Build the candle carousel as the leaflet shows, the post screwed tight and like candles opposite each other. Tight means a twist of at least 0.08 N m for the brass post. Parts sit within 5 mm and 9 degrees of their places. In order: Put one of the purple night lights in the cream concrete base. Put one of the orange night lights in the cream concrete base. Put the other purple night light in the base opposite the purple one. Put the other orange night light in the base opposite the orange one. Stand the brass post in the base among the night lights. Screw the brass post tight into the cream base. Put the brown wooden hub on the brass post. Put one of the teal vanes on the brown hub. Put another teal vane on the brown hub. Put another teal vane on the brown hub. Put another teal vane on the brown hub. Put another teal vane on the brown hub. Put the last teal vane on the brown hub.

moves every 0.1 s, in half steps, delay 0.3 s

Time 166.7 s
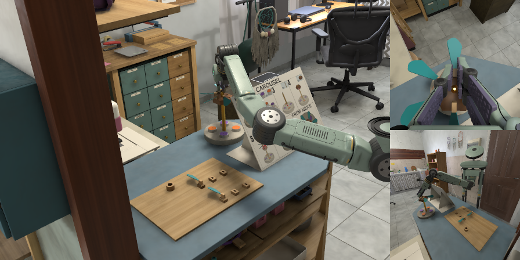C527 R518661662488577562598498520007e552649546

hold
R498500500500494500500
R496500501500486500500
R496500499500476500500e499496496
R495500497500468500500
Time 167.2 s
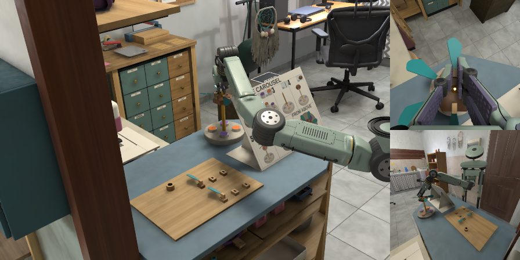C527 R518662662488577562598498520007e552650545

R493500497500464500500
R493500495500462500500
R493500495500462500500
R493500495500462500500
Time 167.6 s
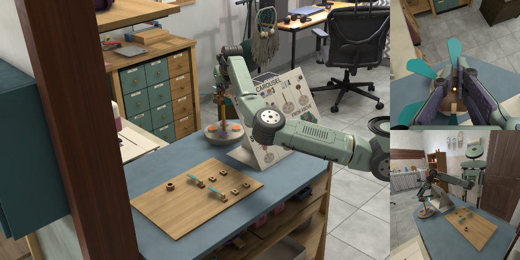C527 R517662662477577559592498538007e552647545

R493500495500462500500
R495500495500462500500
R495500495498462500500
R495498495498462500500
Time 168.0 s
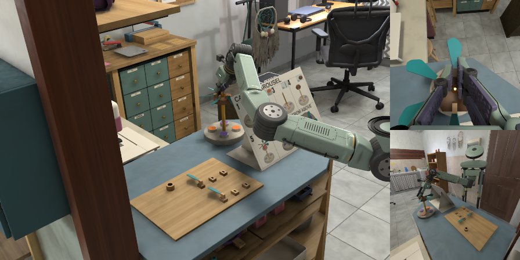C527 R516662661464577552581498559007e553644545

R495500495500462500500
R496500493500462500500
R496500493500464500500
R497500495500466500500
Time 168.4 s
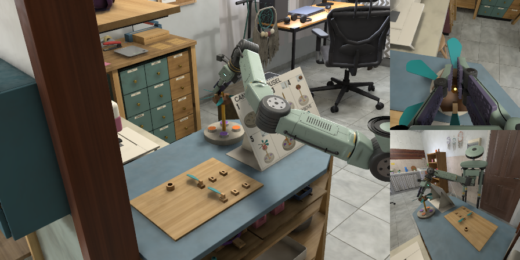C527 R514662660450578538558498581007e557639551

R497500496500474500500
R500500498498482502500
R500500498
R500500500500496500500
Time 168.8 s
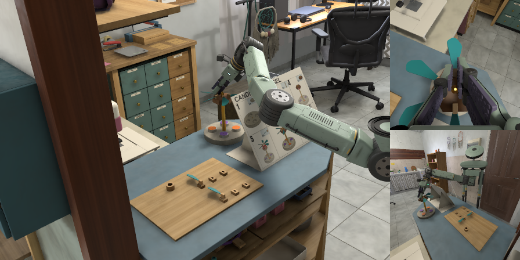C527 R514662659443578526539498592007e559637556

hold
hold
hold
hold
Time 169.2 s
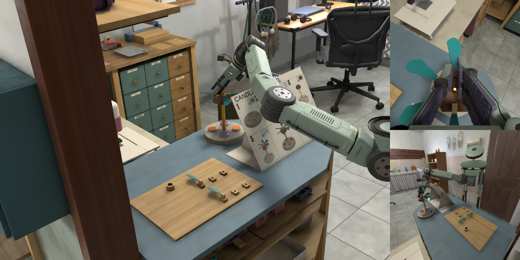C527 R513662659440577520531499595007e561637559

R500500500500502500510
R500500500500502500506
R500500500500500500500
hold
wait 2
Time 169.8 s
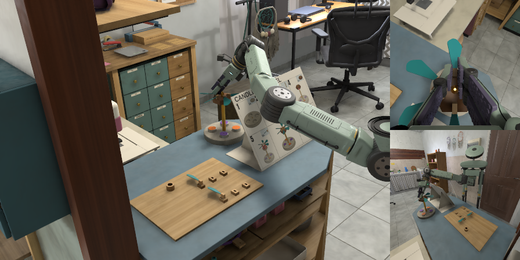C527 R513662659440577521531498595011e561637559

R500480500
R497462496500500500507
R484452483500504500500
R464456464500508500500
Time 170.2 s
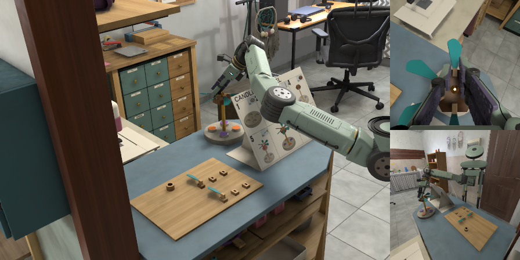C527 R513661659440577521531498595013e561636559

R440476443500510498500
R425500429500512498500
R417514423500512500500
R421518418500512500500
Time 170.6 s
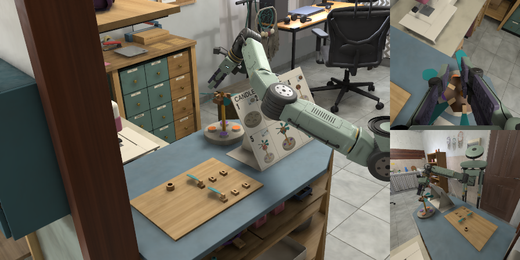C527 R509652654441578523534499594020e561633557

R430518412498512500500
R443520407498514498500
R460522400500514498500e478530400
R474524389500514498500
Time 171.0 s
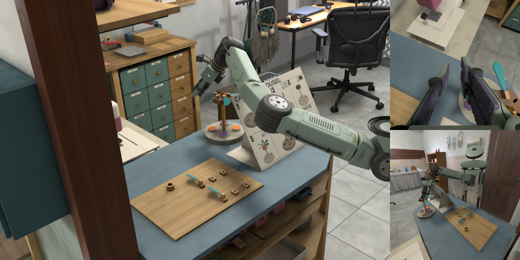C527 R490656634444578528543499590020e553637536

R492524389498514498500
R507524389498514498500
R521524390498514498500
R531526388500512498500
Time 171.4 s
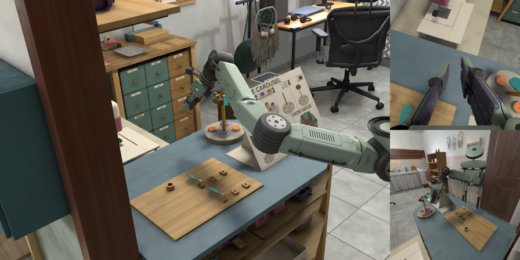C527 R485660612448579533552499585020e550643514

R538524393500512498500
R543524396498512498500
R545522397497512496500
R547524397497512496500
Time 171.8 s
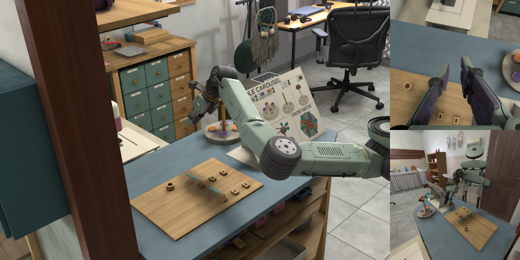C527 R490665592450579537559499581020e553647495

R547524395497512496500e551544408
R545524397498512498500
R545524397497512496500
R545528395497512496500
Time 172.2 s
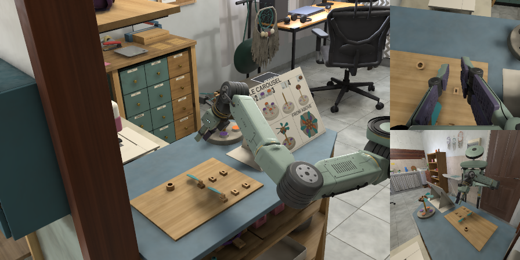C527 R499669570454579540566500575020e562654472

R542540404499512496500
R538558415500510498500
R527576440498508498500
R515584464
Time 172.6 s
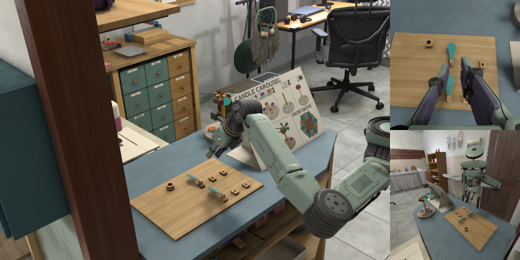C527 R510676546458580544573500569020e579667451

R507570486
R503548495
R500526498500500498500
R500514500
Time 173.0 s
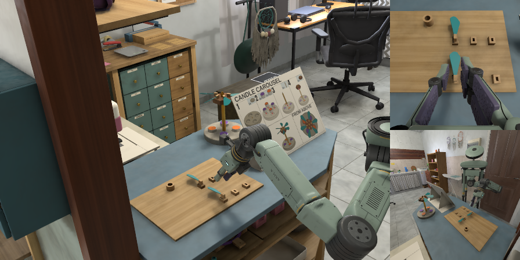C527 R513690538460580545575501566020e588677446

R500506500
hold
hold
R500518500
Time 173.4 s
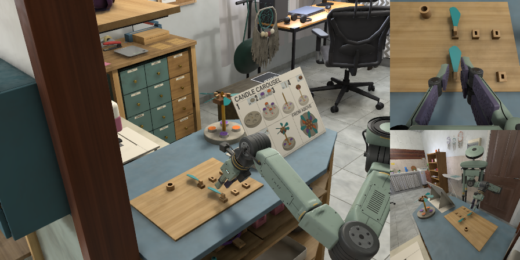C527 R514695537461580545575500566020e589681445

R502534502
R502540502
R500536500
R500522498
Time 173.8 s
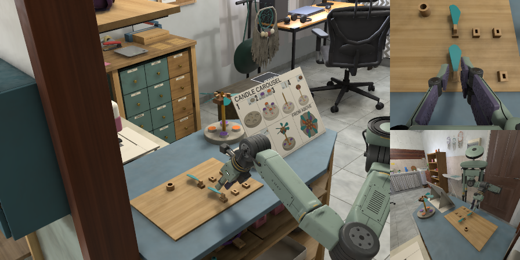C527 R514697537461581545575500566020e590682445

hold
hold
R500500500500500500480
hold
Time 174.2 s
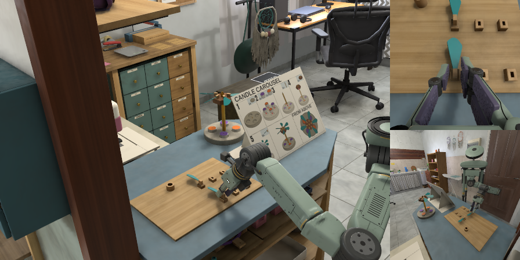C527 R514703537461580545575500566020e591686445

hold
hold
hold
hold
hold
